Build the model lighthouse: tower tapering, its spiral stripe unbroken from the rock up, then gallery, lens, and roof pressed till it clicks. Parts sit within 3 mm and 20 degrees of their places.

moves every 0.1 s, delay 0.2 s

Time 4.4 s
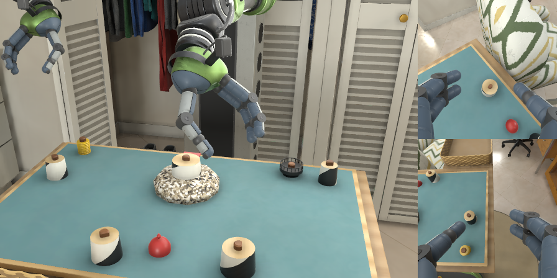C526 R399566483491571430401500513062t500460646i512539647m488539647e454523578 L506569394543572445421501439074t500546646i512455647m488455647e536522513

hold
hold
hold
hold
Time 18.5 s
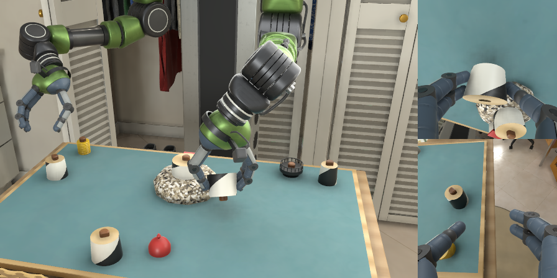C526 R400602483491571430401500513062t500460646i512539647m488539647e455558579 L505605425498599512402500478048t500532645i512469647m488466647e541556505

L517498512475495493500
L517501512475495493500
L516505512475496492500
L516508512475496492500
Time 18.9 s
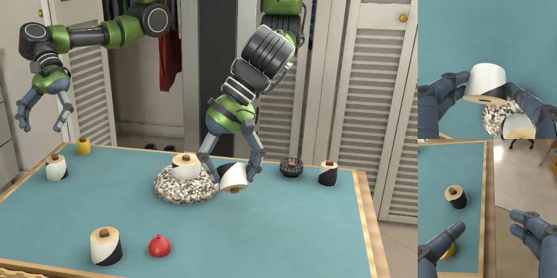C526 R400602483491571430401500513062t500460646i512539647m488539647e454558579 L510603428505599485404500473048t500532645i512469647m488466647e544559522

L514512511475496492500
L512515510475496492500
L510518508475495492500
L507519506476496492500
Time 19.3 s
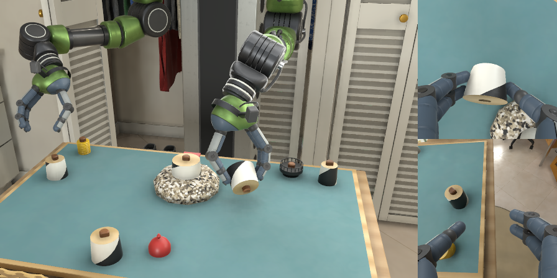C526 R400602483491571430401500513062t500460646i512539647m488539647e454558579 L515606430514591460405501468048t500532645i512469647m488466647e548560539

L505518505481497493500
L502515503487498495500
L501512502
L501509501496500499500t500484496i500514497m500514497
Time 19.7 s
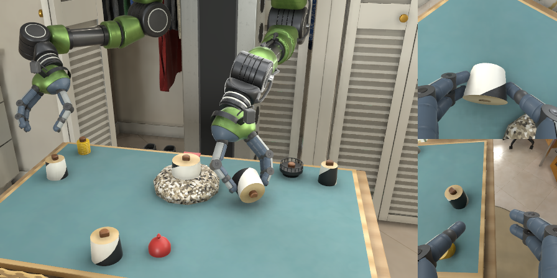C526 R400602483491571430401500513062t500460646i512539647m488539647e454558579 L517611432524577441407501464048t500532645i512469647m488466647e553558550

Lt500494499i500505499m500505499
L501503501499500500500t500501500i500499500m500499500
Lt500502500i500498500m500498500
Lt500503500i500497500m500497500
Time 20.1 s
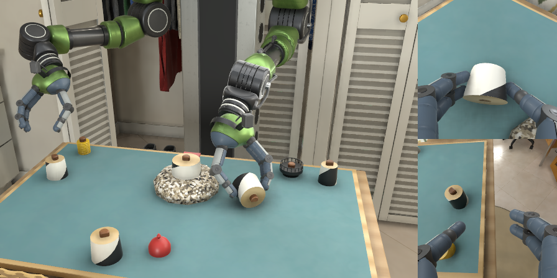C526 R400602483491571430401500513062t500460646i512539647m488539647e454558579 L518613432525574438407501464049t500533645i512468647m488465647e554558551

Lt500504500i500496500m500496500
Lt500513500i500487500m500489500
Lt500511501m500491500
Li500492500m500494500
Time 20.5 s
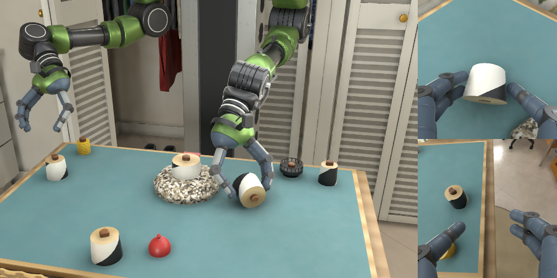C526 R400602483491571430401500513062t500460646i512539647m488539647e454558579 L518613432525574438407501464057t500537645i512464647m488462647e554558551

hold
hold
hold
hold
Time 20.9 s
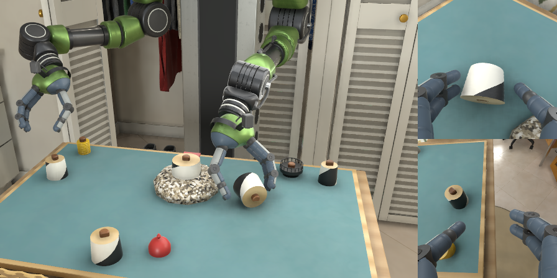C526 R400602483491571430401500513062t500460646i512539647m488539647e454558579 L518613432525574438407501464076t500547646i512455647m488454647e554558551

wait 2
L500500500502500501500
L500500500505500502500
L501499499510500504500
L501499498515500506500
L501499497519501507500
L501499497521501508500
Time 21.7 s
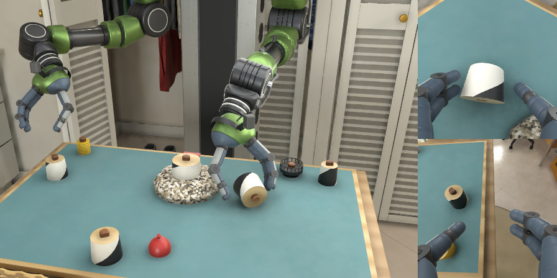C526 R400602483491571430401500513062t500460646i512539647m488539647e454558579 L518613432523578442407501463076t500547646i512455647m488454647e553558550

L502499497523501509500
L502499497523501509500
L502499497523501509500
L502499497523501509500
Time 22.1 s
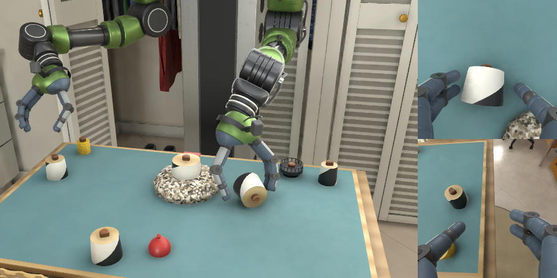C526 R400602483491571430401500513062t500460646i512539647m488539647e454558579 L518613431515591461407501464076t500547646i512455647m488454647e549559543

L502499496523501509500
L502499496524500509500
L502499496524500509500
L502500496524500508500
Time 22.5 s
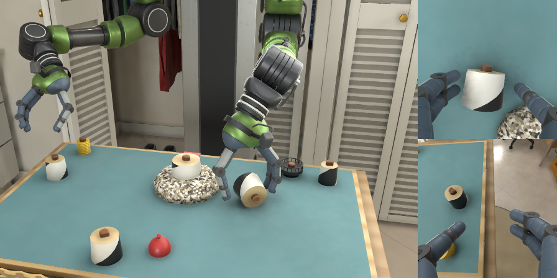C526 R400602483491571430401500513062t500460646i512539647m488539647e454558579 L518613430506599485406500465076t500547646i512455647m488454647e546560532

L502500496523501508500
L502501497523501508500
L502501497523501509500
L502501497523501509500
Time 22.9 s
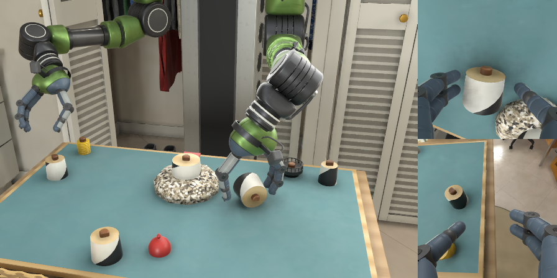C526 R400602483491571430401500513062t500460646i512539647m488539647e454558579 L518613430497599510406501466076t500547646i512455647m488454647e545559518

L502501496524501508500
L502501496523501508500
L501501496523500508500
L501501497522500508500
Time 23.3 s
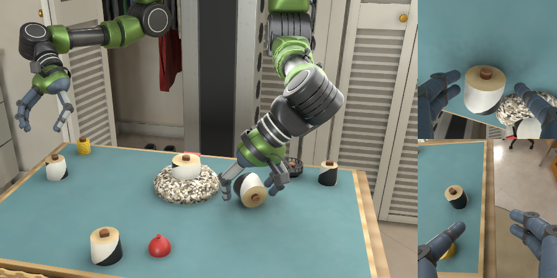C526 R400602483491571430401500513062t500460646i512539647m488539647e454558579 L519613429488593535406500467076t500547646i512455647m488454647e545555504

L501501498520500507500
L501501498517500506500
L501501499512500504500
L501501499508500503500
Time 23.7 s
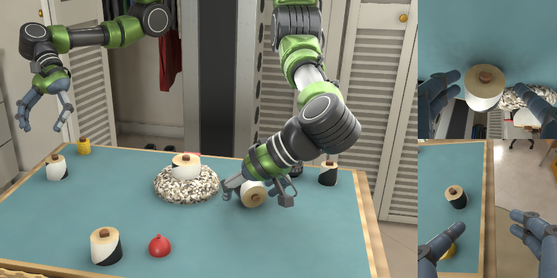C526 R400602483491571430401500513062t500460646i512539647m488539647e454558579 L519613429481581556406500467076t500547646i512455647m488454647e546549489

L501501500505500502500
hold
L500501501
hold
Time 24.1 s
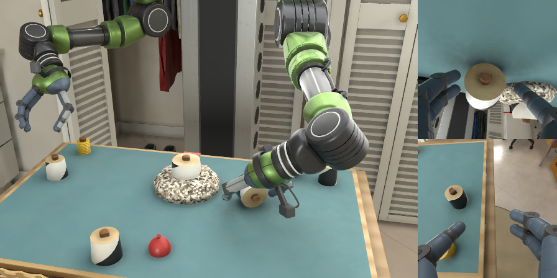C526 R400602483491571430401500513062t500460646i512539647m488539647e455558579 L519613428478574563406500467076t500547646i512455647m488454647e547545481

hold
hold
hold
L499501500
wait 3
L503501500500502500500
L505501500500503500500t500496500i500504500m500504500
L505501500i500505500
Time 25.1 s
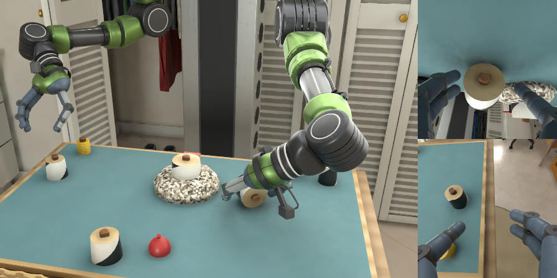C526 R400602483491571430401500513062t500460646i512539647m488539647e454558579 L519613428478574563406500467076t500547646i512455647m488454647e547544480

Lt500495500m500505500
L502501501t500495500i500505500m500505500
Lt500495500i500505500m500505500
Lt500495500i500505500m500505500
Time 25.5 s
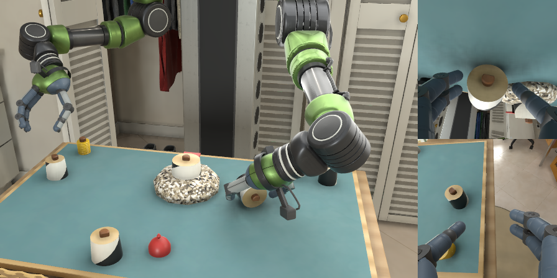C526 R400602483491571430401500513062t500460646i512539647m488539647e454558579 L520614428480574564405500470068t500543646i512458647m488458647e547543479

Lt500495500i500505500m500505500
Lt500495500i500505500m500505500
Lt500495500i500505500m500505500
Lt500495500i500505500m500505500
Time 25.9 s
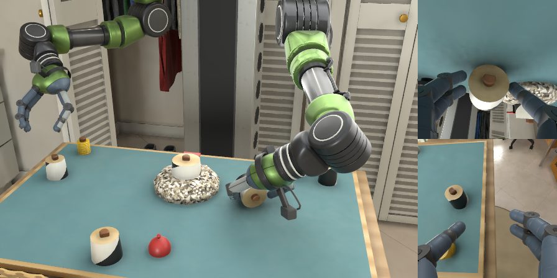C526 R400602483491571430401500513062t500460646i512539647m488539647e454558579 L520614428480574564405500470057t500538646i512464647m488463647e547543479

Lt500499500i500506500m500501500
Lt500495499i500504499m500504499
Lt500486497i500509498m500510498
Lt500478493i500515496m500516496
Lt500477493i500517496m500517496
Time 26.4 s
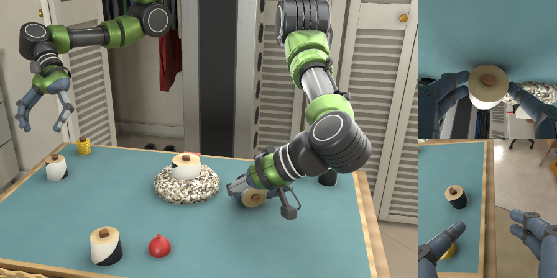C526 R400602483491571430401500513062t500460646i512539647m488539647e454558579 L520614428480574564405500470050t500535646i512468647m488467647e547543479

Li500518495m500519495
hold
hold
hold
hold
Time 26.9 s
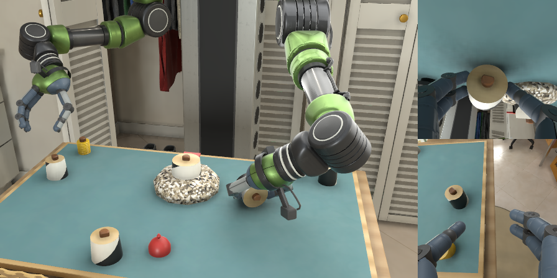C526 R400602483491571430401500513062t500460646i512539647m488539647e454558579 L520614428480574564405500470047t500532645i512468647m488468646e547543479

L499496501
L499491501498500500500
L498486501493502498500
L497482502487503496500
L495480503482504494500
L493479505478504494500
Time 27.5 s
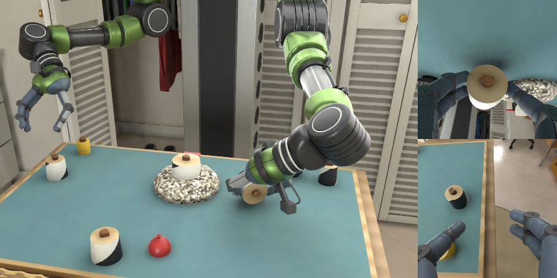C526 R400602483491571430401500513062t500460646i512539647m488539647e454558579 L520611428481577561404500470047t500532645i512468647m488468646e547545481

L491480505477505494500
L490481506476505494500
L489482505475505494500
L488483506475505494500
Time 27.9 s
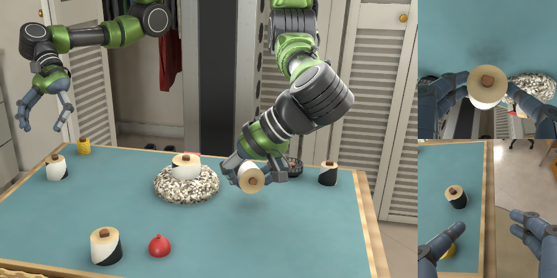C526 R400602483491571430401500513062t500460646i512539647m488539647e455558579 L518605429489590543403500475047t500532645i512468647m488468646e545552494

L487485506475505494500
L486486507475505495500
L485487507475505495500
L485488507475506496500
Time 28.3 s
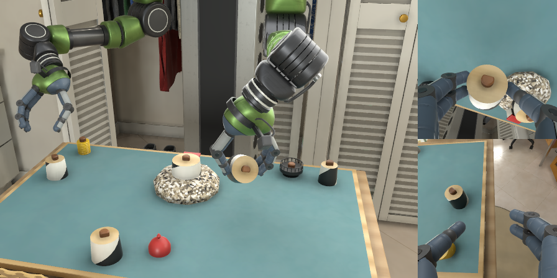C526 R400602483491571430401500513062t500460646i512539647m488539647e454558579 L514600430497598518402501480047t500532645i512468647m488468646e543556507

L484489507475506496500
L484490507475506497500
L483491508475505497500
L483491508474505497500
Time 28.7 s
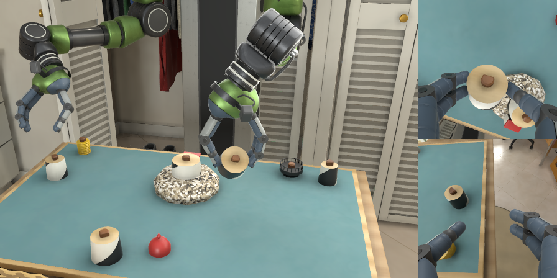C526 R400602483491571430401500513062t500460646i512539647m488539647e454558579 L510596431502600491401501486047t500532645i512468647m488468646e543559519

L483492508474505498500
L483493509474505498500
L483495509474505498500
L483496510474505499500
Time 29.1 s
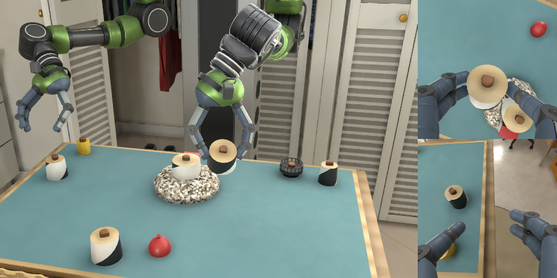C526 R400602483491571430401500513062t500460646i512539647m488539647e454558579 L504593432504593464400501491047t500532645i512468647m488468646e546560532

L484498510475505499500
L485498511475505499500
L486500511478505500500
L489501511480504500500
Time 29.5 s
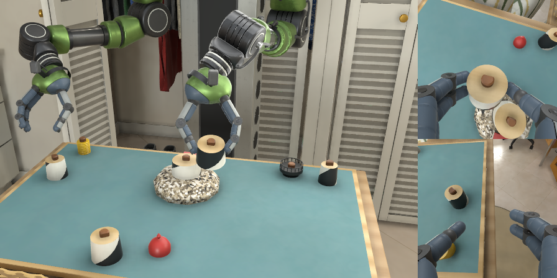C526 R400602483491571430401500513062t500460646i512539647m488539647e454558579 L499592434503580440400501496047t500532645i512468647m488468646e551559544

L492502509485503500500
L495502507489502500500
L497502504
L499502503497501500500
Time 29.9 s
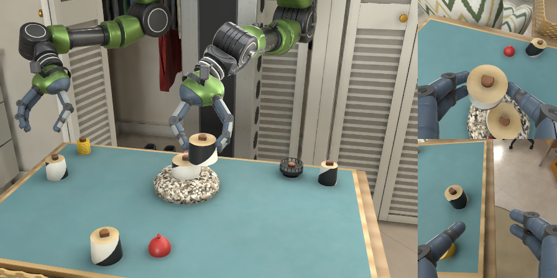C526 R400602483491571430401500513062t500460646i512539647m488539647e454558579 L495591437501566425400501500047t500532645i512468647m488468646e558557551

hold
hold
hold
L497501504
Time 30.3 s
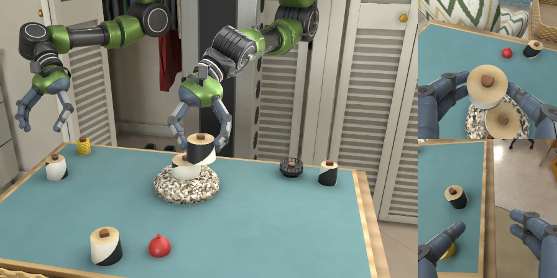C526 R400602483491571430401500513062t500460646i512539647m488539647e454558579 L494591438500563423400502501047t500532645i512468647m488468646e559557553

L494501508
L489501514
L487501518
L485502521500501501500
L486504520
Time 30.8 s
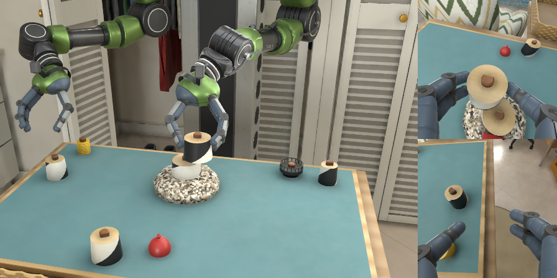C526 R400602483491571430401500513062t500460646i512539647m488539647e454558579 L492592440500563423400502501047t500532645i512468647m488468646e560557553

L488505517
L491506513
L494507509
L496507506
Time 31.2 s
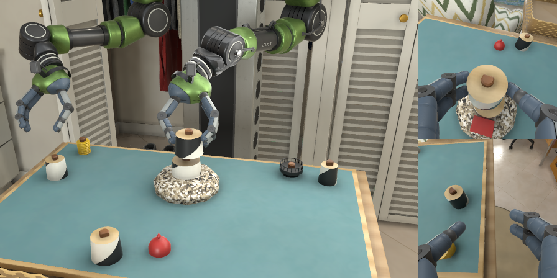C526 R400602483491571430401500513062t500460646i512539647m488539647e454558579 L488593446499563423400501502047t500532645i512468647m488468646e564556552

L498508503
L499508502
L500508501
L500508501
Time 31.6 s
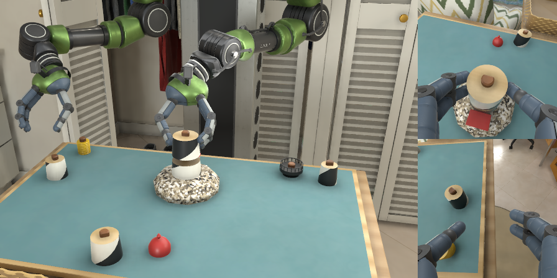C526 R400602483491571430401500513062t500460646i512539647m488539647e454558579 L487595447499563423400501502047t500532645i512468647m488468646e565556552

L501508500
L501509501
hold
L500504501
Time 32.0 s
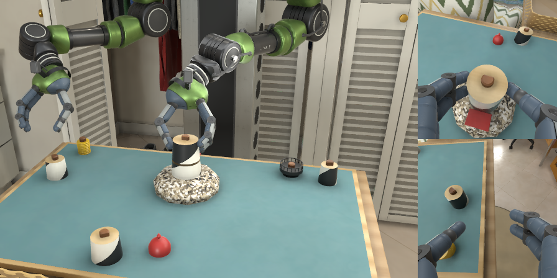C526 R400602483491571430401500513062t500460646i512539647m488539647e454558579 L487597447499563423400501502047t500532645i512468647m488468646e565556552

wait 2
Lt500484496i500514497m500514497
Lt500495499i500505499m500505499
Lt500501500i500499500m500499500
Lt500502500i500498500m500498500
Lt500503500i500497500m500497500
Lt500504500i500496500m500496500
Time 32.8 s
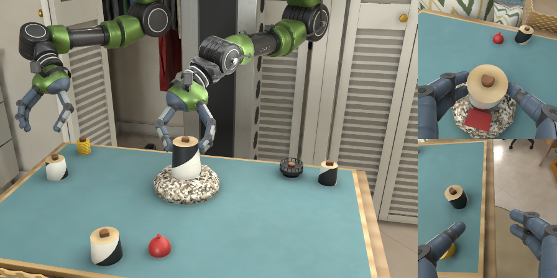C526 R400602483491571430401500513062t500460646i512539647m488539647e454558579 L487598447499563422400501502050t500534645i512467647m488466646e565556552

Lt500512500i500489500m500489500
Lt500510500m500491500
hold
hold
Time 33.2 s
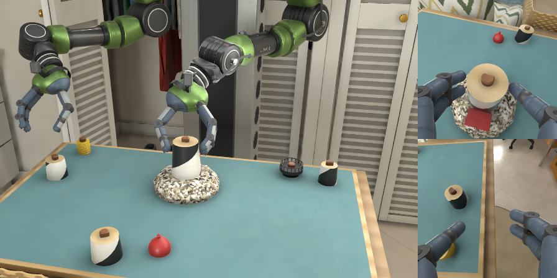C526 R400602483491571430401500513062t500460646i512539647m488539647e454558579 L487598448499563423400501502065t500542645i512460647m488459647e565556552

hold
Lt500501501
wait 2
L500500501
L500498502
L501496503
L501491505
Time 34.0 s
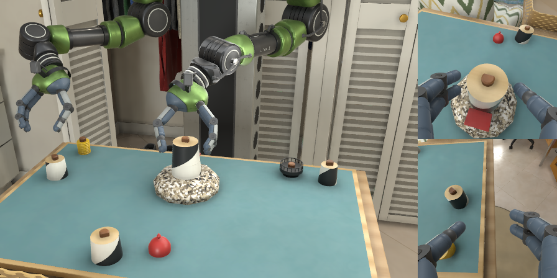C526 R400602483491571430401500513062t500460646i512539647m488539647e454558579 L487598448499563423400501502074t500546646i512455647m488455646e565556552

L501485505
L500477498500499500500
L498470488501497500500
L492469470501495500500
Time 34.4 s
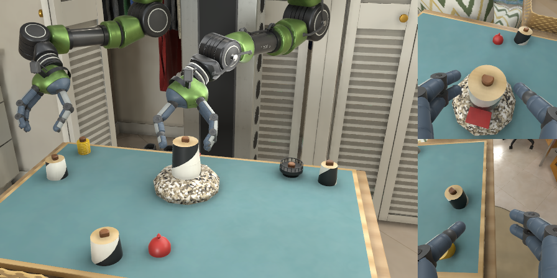C526 R400602483491571430401500513062t500460646i512539647m488539647e454558579 L487595448499563423400501502074t500546646i512455647m488455646e566556552

L486473455502494500500t500497500i500503500m500503500
L478483445503493500500t500495500i500504500m500504500
L471493441503492500500t500498500i500503500m500502500
L464502443503492501500t500494499i500505500m500505500
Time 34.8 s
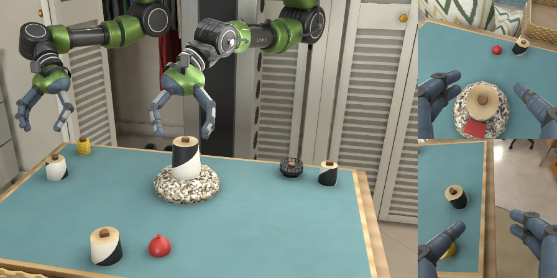C526 R400602483491571430401500513062t500460646i512539647m488539647e454558579 L485586442502564423400501498073t500546646i512455647m488456646e560558548

L459510446503492501500t500500499i500500499m500500501
L456517451503492501500t500501500i500499500m500499500
L454523455503492501500m500498500
L454528460502493501500
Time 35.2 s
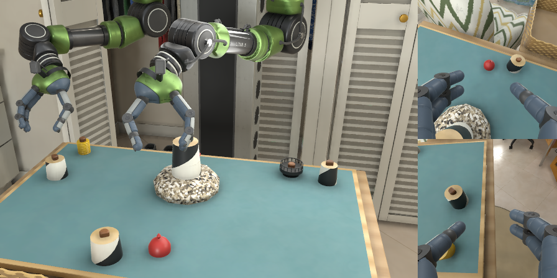C526 R400602483491571430401500513062t500460646i512539647m488539647e454558579 L475586424508567426401500490064t500541645i512460646m488460647e545560531

L457532465502493501500
L464533471502494501500
L472531477502495501500
L482526484
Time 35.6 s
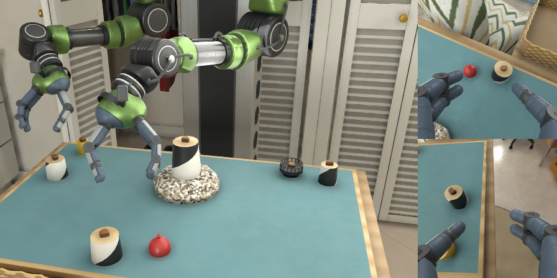C526 R400602483491571430401500513062t500460646i512539647m488539647e454558579 L461594410514569429402500481068t500543646i512458647m488458647e530557516

L490519489501498501500
L496512494
hold
hold
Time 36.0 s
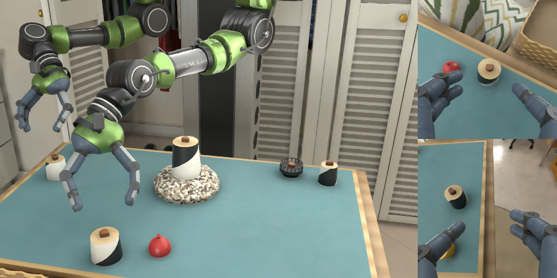C526 R400602483491571430401500513062t500460646i512539647m488539647e454558579 L454602404517570431403500477069t500543646i512458647m488458647e522553508

hold
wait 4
L502500501
hold
hold
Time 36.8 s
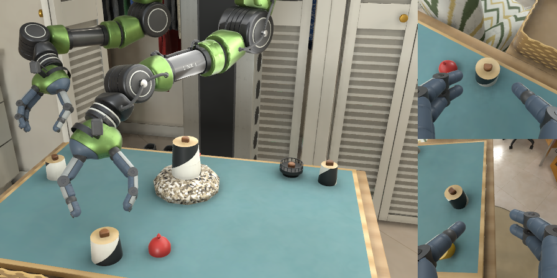C526 R400602483491571430401500513062t500460646i512539647m488539647e454558579 L453604403517571431403500476069t500543646i512458647m488458647e521553507

hold
hold
L501505496
L503510492
L504517484
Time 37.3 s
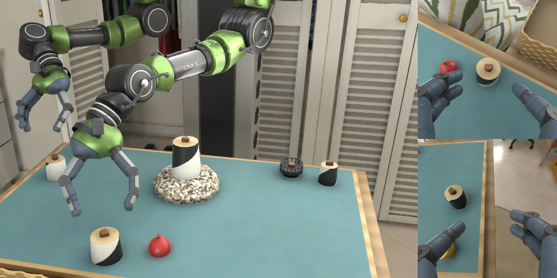C526 R400602483491571430401500513062t500460646i512539647m488539647e454558579 L454604403517571431403500476069t500543646i512458647m488458647e521553507

L505523479t500496500i500504500m500504500
L506524478t500495500i500505500m500505500
L506522480t500495500i500505500m500505500
L505516486t500495500i500505500m500505500
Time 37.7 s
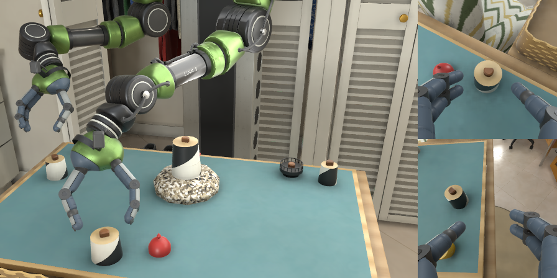C526 R400602483491571430401500513062t500460646i512539647m488539647e454558579 L455609398517571431403500476065t500542646i512459647m488459647e519551504

L503511491t500495500i500505500m500505500
Lt500495500i500505500m500505500
L501503498t500495500i500505500m500505500
Lt500495500i500505500m500505500
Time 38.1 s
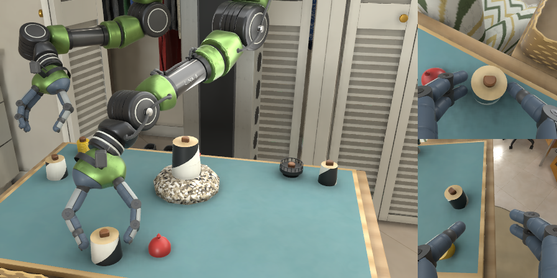C526 R400602483491571430401500513062t500460646i512539647m488539647e454558579 L456614393517571431403500476053t500536646i512465647m488465647e517549499

Lt500495500i500505500m500505500
Lt500498500i500505500m500505500
Li500501500m500501500
Lt500491498i500506499m500506499
Lt500482495i500511497m500512497
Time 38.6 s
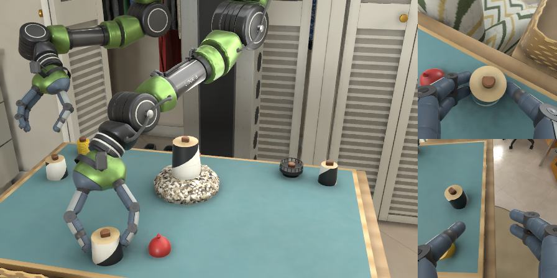C526 R400602483491571430401500513062t500460646i512539647m488539647e454558579 L456614393517571431403500476045t500532646i512471647m488470647e517548498

R501500500 Lt500476492i500517495m500518495
R502497494500502500500 L501497501t500478493
R504494486500505500500 L501491502t500478493i500518495m500519495
R511491471500510500500 L504479507500503500500
R521490460500514500500 L508467514500506500500
